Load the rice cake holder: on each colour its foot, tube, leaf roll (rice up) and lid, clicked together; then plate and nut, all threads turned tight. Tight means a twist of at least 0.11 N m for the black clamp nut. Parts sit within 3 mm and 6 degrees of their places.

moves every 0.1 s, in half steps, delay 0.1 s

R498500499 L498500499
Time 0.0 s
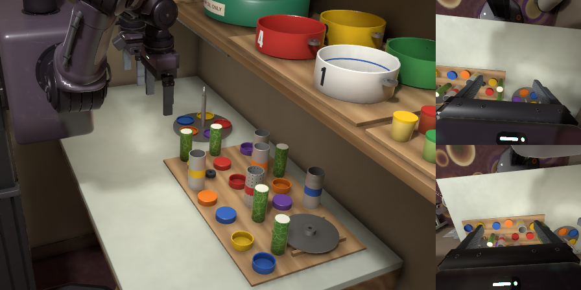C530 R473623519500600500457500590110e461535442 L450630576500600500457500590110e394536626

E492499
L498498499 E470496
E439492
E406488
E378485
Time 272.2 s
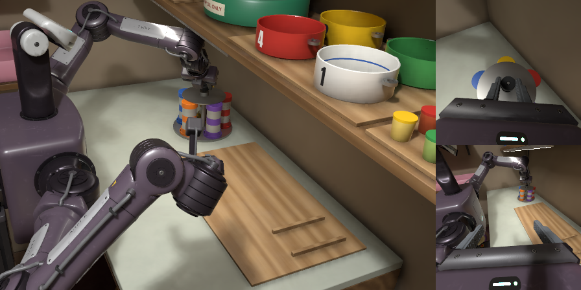C530 R487622455478536591597500523110e437641379 L499664644516571569597500477031e417602608

hold
hold
hold
L500498503500530500500
L502498501500558500500
L503498500498570499500
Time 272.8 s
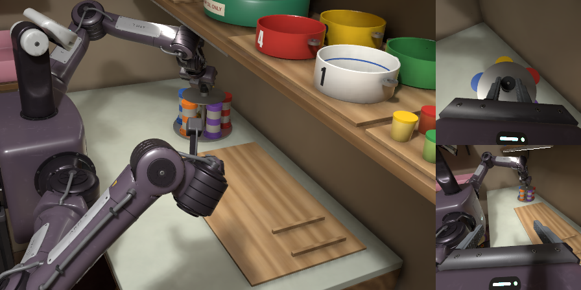C530 R488622455478536591597500523110e437641379 L499664644526571566593501463031e413602610

L503500500498570499500e396558561
L504498498501570498500e404580557
L503498500501570498500
L501498498500570500500
L502498497501570498500
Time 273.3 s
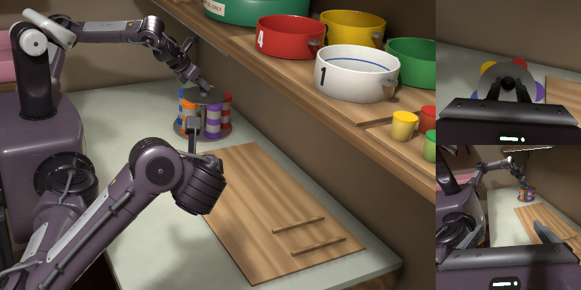C530 R487622456478536591597500523110e437641379 L500664643560571536551500414031e386617625

L502498497501570498500
L502498497501570498500
L501498496501570498500
L501498496501570498500
L501500496500568500500
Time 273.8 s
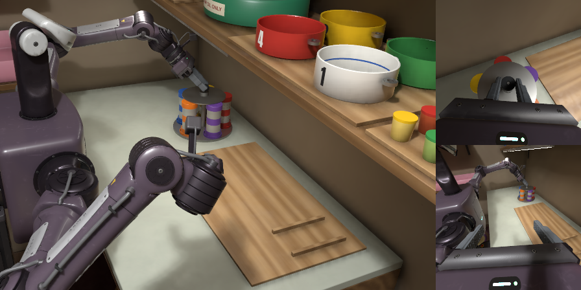C530 R487622456478536591597500523110e437641379 L500664643570571491488500401031e379625627

L500500497500568500500
L498500496501570498500e594474487
L498500496501564498508
L501500496500538497500
L501498496501514498500
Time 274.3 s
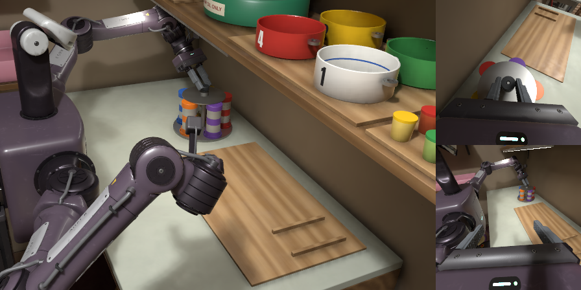C530 R488622456478536591597500523110e437641379 L500664642552571452433499426031e399618624

hold
hold
hold
L499500502500494500500
L499502502500468500500
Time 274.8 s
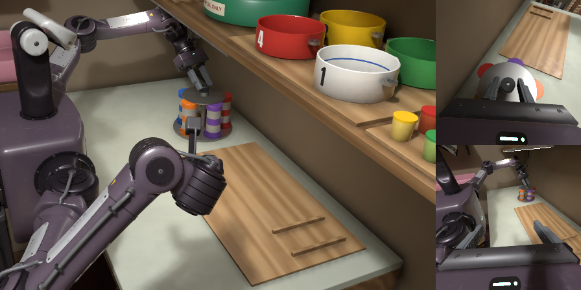C530 R487622456479536591597500523110e437641379 L500664642551571451431500427039e402617623

L499502502500440500500
L496496505500424500500
L498494506501410498500
L501496506501396498500e446524504
L502498504500392500500
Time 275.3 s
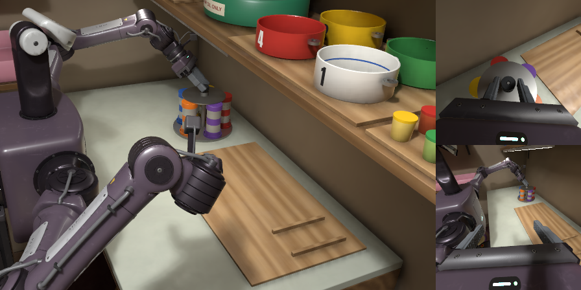C530 R487622456478536591597500523110e437641379 L500664643570571493490500400039e382628628

L499498504500392500500
L498500506500394500500e582440483
L496500505500398500500
L493498505502408501500
L494502501502418501500e627424432
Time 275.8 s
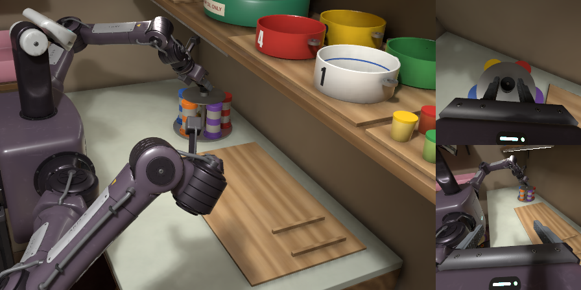C530 R488622456478536591597500523110e437641379 L500664644545571554577499436039e394618625

L494502501502430501489e610410408
L492492504502458501500
L493494502500484500500
L493500505
hold
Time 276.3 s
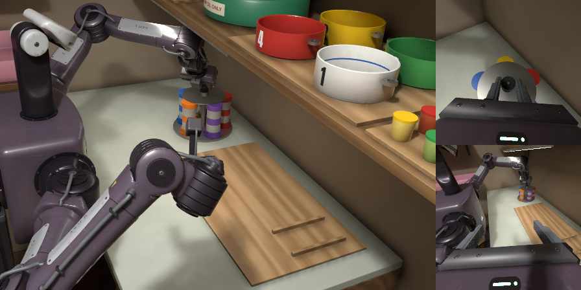C530 R487622455478536591597500523110e437641379 L499663644519571568596500473031e415604611

hold
hold
hold
L500502503500530500500e454502523
L502502501500558500500
L502500501500570497500
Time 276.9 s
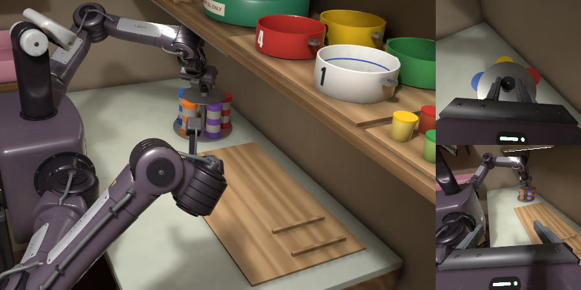C530 R488622455478536591597500523110e437641379 L499663644524571566594501465031e412604612

L503502500498570499500
L504502498500570500500e409576551
L504500498500570500500
L503500500500570500500
L502500497501570498500
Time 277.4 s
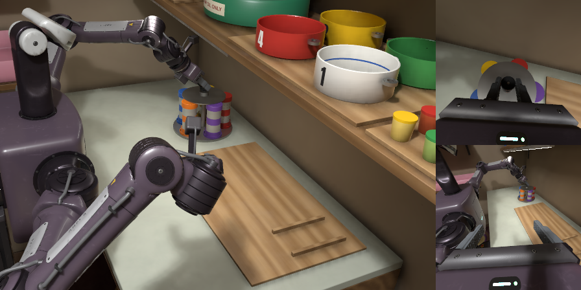C530 R487622456478536591597500523110e437641379 L500664643560571537553500415031e385618625

L502500497501570498500
L502500497500570500500
L501500496500570500500
L501500496501570498500
L501502496501568498500
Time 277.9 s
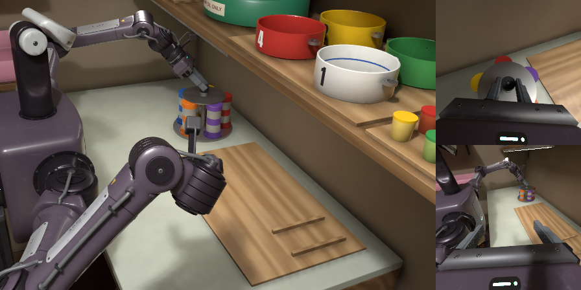C530 R487622456478536591597500523110e437641379 L500664643570571493490500400031e379625627

L501502496500568500500
L499504494500570500500
L499504494501564498509
L501502496501540498500
hold
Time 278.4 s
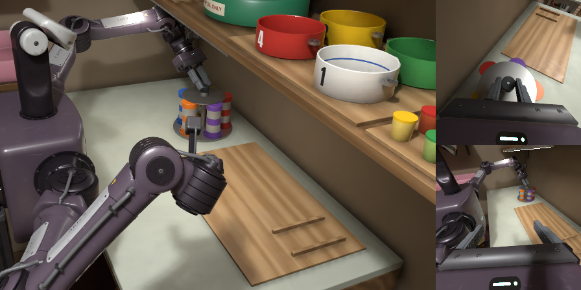C530 R488622456479536591597500523110e437641379 L500664642552571452433499426031e401616623

hold
hold
L498500499
L497498500500494500500
L500500500500470500500
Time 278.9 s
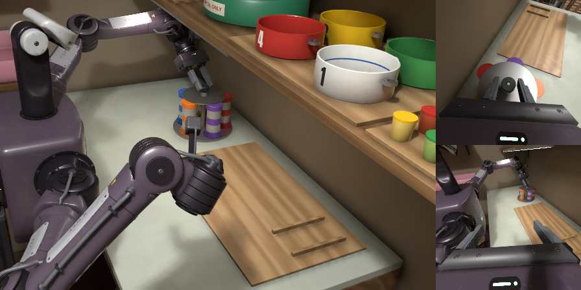C530 R487622456479536591597500523110e437641379 L500664642549571449428500430040e404615622

L500500500500444500500
L496496505501428498500
L498496506501414498500
L501496506500400500500
L502496504500394500500
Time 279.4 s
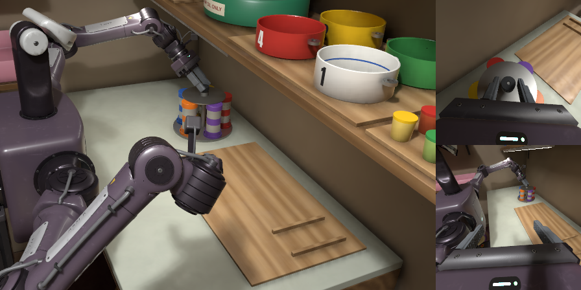C530 R487622456478536591597500523110e437641379 L500664642568571482474500403040e383626628

L499498504500392500500
L498500506501394498500e564448487
L495500506503398500500
L495498506502408501500
L496500502500418500500e626440449
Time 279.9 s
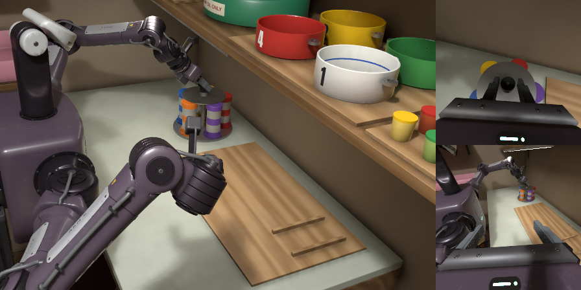C530 R487622456478536591597500523110e437641379 L500664644553571547566499425040e391619625

L496500502500428500489e612426428
L493498502502456501500e570442440
L493494502502484501500
hold
hold
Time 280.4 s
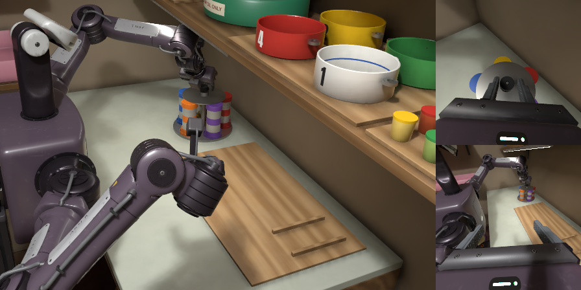C530 R488622455478536591597500523110e437641379 L500664644524570567594500466039e412606613

hold
hold
hold
hold
L502500501500528500500e458502518
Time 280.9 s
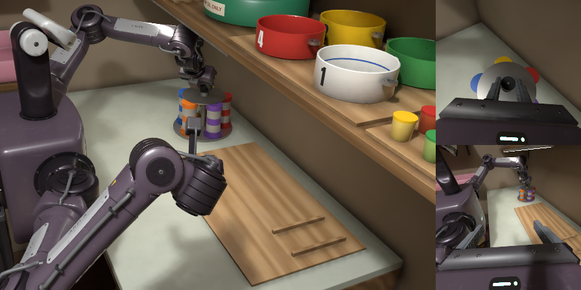C530 R487622456478536591597500523110e437641379 L499664644524571567594500466031e412606613

L502500501500556500500
L502500501498566499497
L501500498498566499500
L502500497500566500500e417570541
L502500497500566500500
